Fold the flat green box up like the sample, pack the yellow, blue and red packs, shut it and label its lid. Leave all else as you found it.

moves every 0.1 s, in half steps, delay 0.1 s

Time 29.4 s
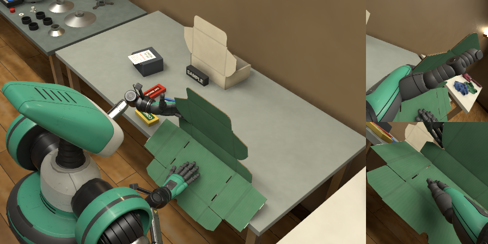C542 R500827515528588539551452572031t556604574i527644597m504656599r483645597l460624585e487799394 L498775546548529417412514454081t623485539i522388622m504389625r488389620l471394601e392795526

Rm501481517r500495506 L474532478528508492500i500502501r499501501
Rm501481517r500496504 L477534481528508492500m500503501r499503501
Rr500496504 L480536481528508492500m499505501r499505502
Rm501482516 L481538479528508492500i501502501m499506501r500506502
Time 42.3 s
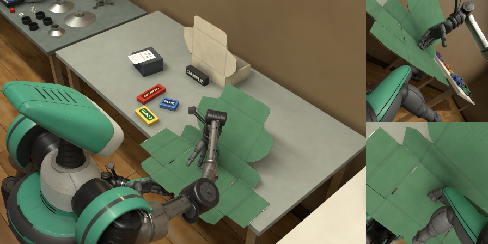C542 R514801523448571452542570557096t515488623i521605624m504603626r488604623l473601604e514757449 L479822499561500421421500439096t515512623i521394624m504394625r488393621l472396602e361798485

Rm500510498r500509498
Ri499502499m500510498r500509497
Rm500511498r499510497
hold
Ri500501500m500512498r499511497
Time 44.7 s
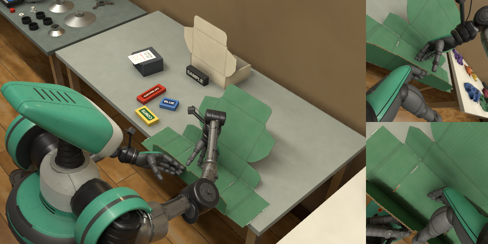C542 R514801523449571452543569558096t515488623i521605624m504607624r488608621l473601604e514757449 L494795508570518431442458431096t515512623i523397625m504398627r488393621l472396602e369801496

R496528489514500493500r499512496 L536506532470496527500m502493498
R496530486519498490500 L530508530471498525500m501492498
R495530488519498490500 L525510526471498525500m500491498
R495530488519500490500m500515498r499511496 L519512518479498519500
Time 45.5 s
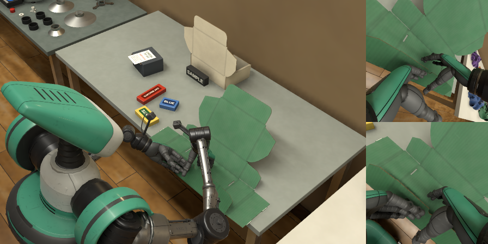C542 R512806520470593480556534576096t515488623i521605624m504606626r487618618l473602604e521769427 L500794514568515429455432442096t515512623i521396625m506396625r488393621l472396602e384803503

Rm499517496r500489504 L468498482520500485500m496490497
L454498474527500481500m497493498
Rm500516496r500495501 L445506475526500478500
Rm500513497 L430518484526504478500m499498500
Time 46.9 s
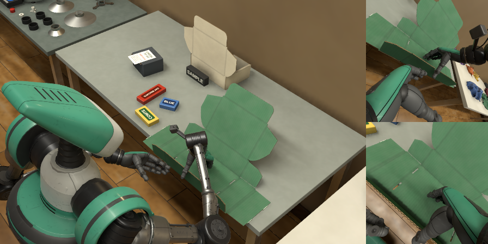C542 R511806520471594483556530577096t516487623i521605624m504612624r487607621l473602603e521769426 L479797508570520432439466428096t515512623i521396625m504393625r488393621l472396602e352793493

Rm500497502
Rm500496502
Rt498501500m500494502
Rm501493502
Rm501493503
Rm500492503
Rt499501500m500492503
Rm500491503
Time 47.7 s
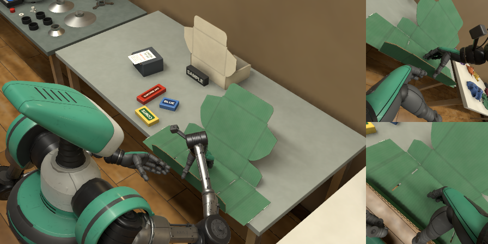C542 R512806520472594484556530577096t515487623i521605624m504610624r487607621l472603603e521769426 L479797508570520432439466428096t515512623i521396625m504393625r488393621l472396602e352793493

Rm500491503
Rm500491503
Rm500491503
Rt499502500m500491502
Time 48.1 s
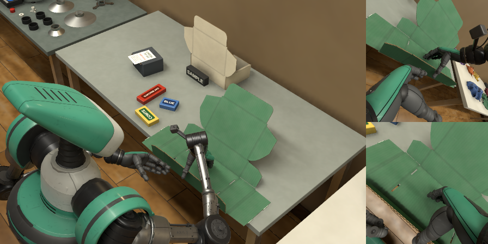C542 R512806520472594484556530577096t515487622i521605624m504608625r487607621l472603603e521769426 L479797508570520432440466428096t515512623i521396625m504393625r488393621l472396602e352793493

hold
Rt499503501m500492502
Rt499503501
Rt499504501
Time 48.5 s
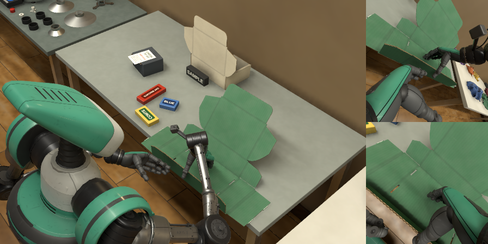C542 R512806520471594483556531577096t515488622i521605624m504605625r487607621l472603603e521769426 L479797508570520432440466428096t515512623i521396625m504393625r488393621l472396602e352793493

Rt500505501m500494502
hold
Rt500503500m500495502
Rt500501500
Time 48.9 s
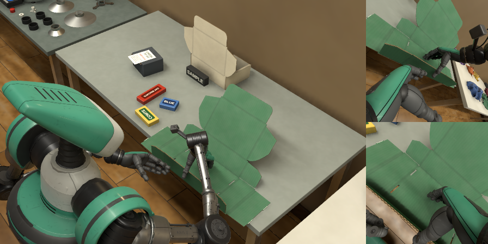C542 R512806520471594483556531577096t515491623i521605624m504604625r487607621l472603603e521769426 L479797508570520432440466428096t515512623i521396625m504393625r488393621l472396602e352793493

Rm499496502
Rt500501501m499497502
Rt500501500
Rm499498501
Rm499499501
Rt500502501
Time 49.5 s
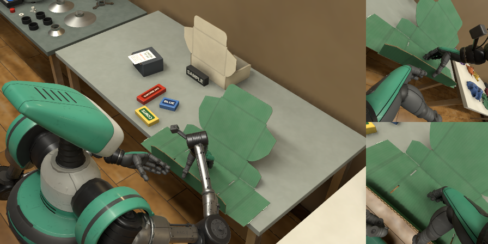C542 R512806520471594483556531577096t516491623i521605624m504604626r487607621l472603603e521769426 L479797508570520432440466428096t515512623i521396625m504393625r488393621l472396602e352793493

Rm499500501
Rm499501501
hold
Rt499502500m500502501
hold
Rm500502501
Rm499503501
hold
Rm499504501
hold
Rm500504500
Rt500502501m500505500 L499502504501500498500
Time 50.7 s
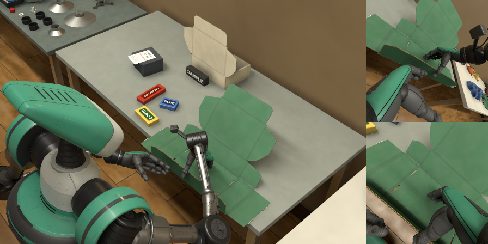C542 R511806520471594483556531577096t515491623i521605624m504604626r487607621l472603603e521769426 L479797508570520432439466428096t515512623i521396625m504393625r488393621l472396602e352793493

R500514497 L494506511507502495500
L487510515514504493500
Rt500501500m500505500 L482514522517506488500
R500514497 L479516529523506485500
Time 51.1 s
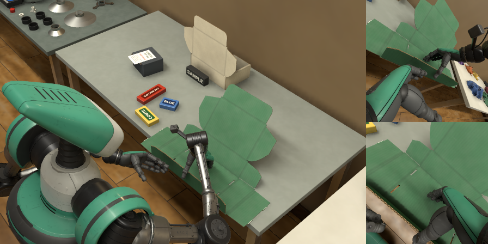C542 R511806520471594483556531577096t515491623i521605624m504605626r487607621l472603603e521769426 L476799510569522431436476427096t515512623i521396625m504393625r488393621l472396602e347790497

Rm500506500 L476518532525506482500
L475518534525506482500
L475518534527506483500
L475518534527506483500
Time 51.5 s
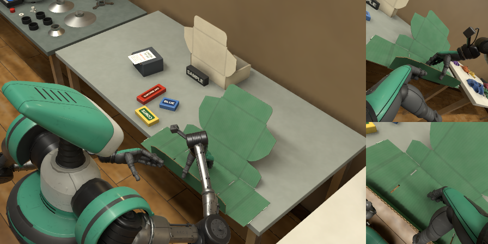C542 R511806520471594483556531577096t515491623i521605624m504605625r487607621l472603603e521769426 L470802517569526433431499428096t515512623i521396625m504393625r488393621l472396602e342785502

Rm499507499 L475518534528506482500
L475516534528506482500
L475516534524504484500
Rm499507500 L477514530522502487500
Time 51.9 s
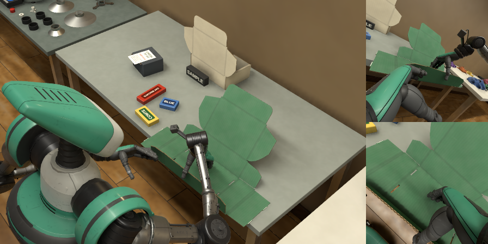C542 R511806520471594483556532577096t515491623i521605624m504606625r487607621l472603603e521769426 L464806525570530436429522433096t515512623i521396625m504393625r488393621l472396602e345789493

L483512527516500490500
L502510533511500493500
Rt501501501m500508500 L530510546508500494500
Rt501501500 L554506548505500497500e544526550
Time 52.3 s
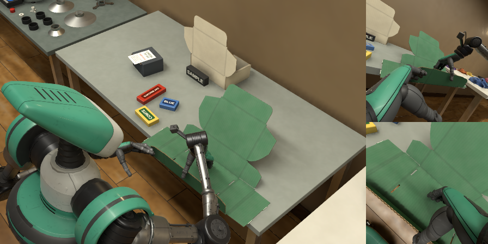C542 R511806520471594483556531577096t515491623i521605624m504606625r487607621l472603603e521769426 L465808532572532439431533436096t515512623i521396625m504394625r488393621l472396602e351793493

L567502538e546522554
Rt500501500m500508499 L569498523499498510500e530506561
Rt500499500 L563488508500496526500
Rt499497500 L549482494502494533500
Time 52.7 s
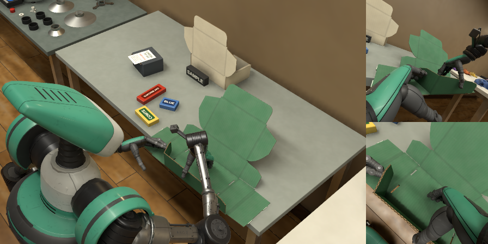C542 R511806520471594483556531577096t516491623i521605624m504605626r487607621l472603603e521769426 L479808538570538439429528435096t515512623i521396625m504394625r488393622l472396602e357794508

Rt499497500 L534482478503494528500i500497499
Rt499498500m500509499 L527482468502496523500
Rt499499500 L527482465503496521500i500497499
L527482452502498525500
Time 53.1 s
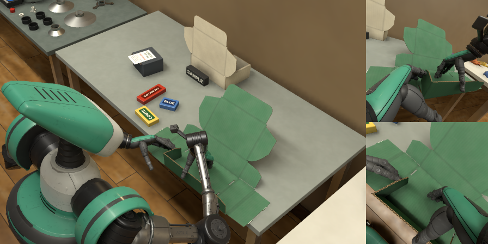C542 R511806520471594482556532577096t515487623i521605624m504606625r487607621l472603603e521769426 L485804532564552443427516434096t515512623i521393624m504394625r488393622l472396602e355787522

L528480429499498533500e544542469
L516478459493496536500i501500500e550534487
Rt500503501 L498478530489498535500
Rm500509499 L478482586484502531500i501501500
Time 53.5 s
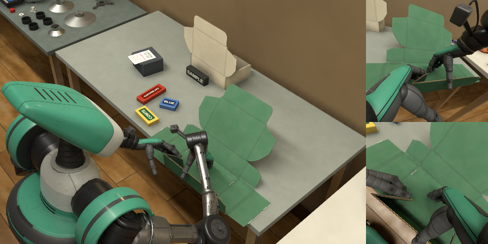C542 R511806519471594483556532577096t516486622i521605624m504607625r487607621l472603603e521769426 L487800525551563441427495432096t515512623i521393624m504394625r488393622l472396602e364791522

Rt499504501 L464484603482502524500
L469486591485500518500i500501500
Rt499504501m500510498 L490488572487500513500
L507490560488500511500
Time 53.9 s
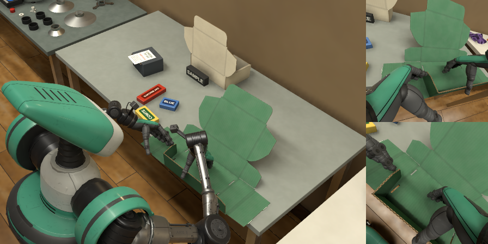C542 R511806520471594482556532577096t515488623i521605624m504606625r487607621l472603603e521769426 L481796544541562434429477434096t515512623i521398626m504394625r488393622l472396602e366785533

L512492557491500511500
L510496545494500508500
L505500522
Rt499502500
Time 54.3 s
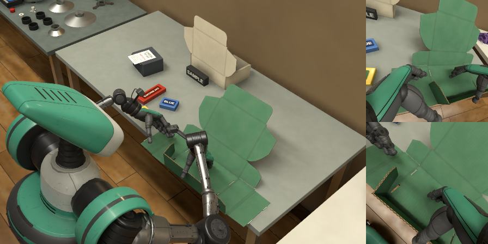C542 R511806520471594482556532577096t515488623i521605624m504606625r487607621l472603603e521769426 L482795553538561430430469435096t515512623i521399626m504394625r488393622l472396602e372783538

L503500503502500501500
Rt499503500
L502502501
hold
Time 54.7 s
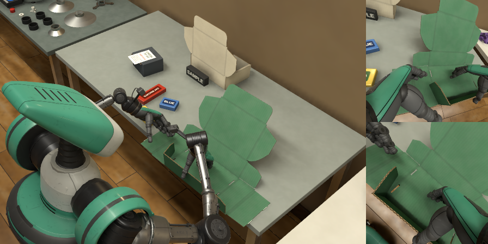C542 R511806520471594482556532577096t515490623i521605624m504606625r487607621l472603603e521769426 L482795553538561431430469435096t515512623i521399626m504394625r488393622l472396602e372782539

Rt500502500
hold
hold
Rm500510499
hold
hold
Rm500510500
hold
hold
hold
Rm500510498
hold
hold
hold
Rm500511498
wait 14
Rt500501501
hold
hold
Rt500501500
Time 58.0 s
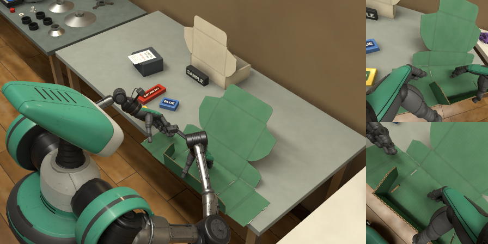C542 R511806519471594483556532577096t516491623i521605624m504606625r487607621l472603603e521769426 L482795553538561431430469435096t515512623i521398626m504394625r488393622l472396602e372782539

L505502507
L515506536495500503500
L528512570491498508500
L535514589491498511500
L536514588491498511500
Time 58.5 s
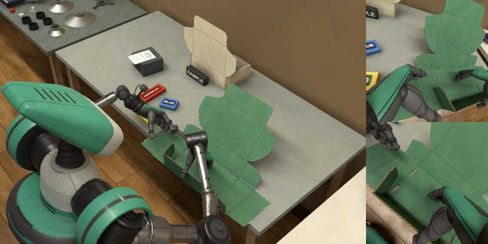C542 R511806519471594482556532577096t516491623i521605624m504607625r487607621l472603603e521769426 L486796562536560428432464436096t515512623i521398626m504394625r488393622l472396602e382781543

L542512571
Rt500502501 L549510554
Rt500501500 L551508545502500501500
Rt500502501 L552508538
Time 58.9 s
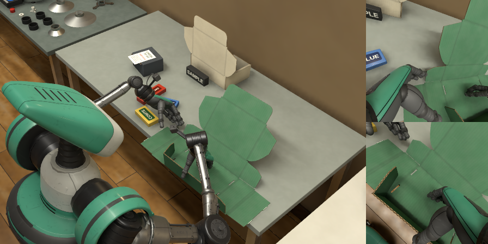C542 R511806520471594482556532577096t516491623i521605624m504606625r487607621l472603603e521769426 L494798577534558426433459438096t515512623i521398625m504394625r488393622l472396602e397776547

Rt500502500 L562504497497498503500
Rm501511498 L568500450495498506500
L532500436
Rt500502501 L485498446497500503500
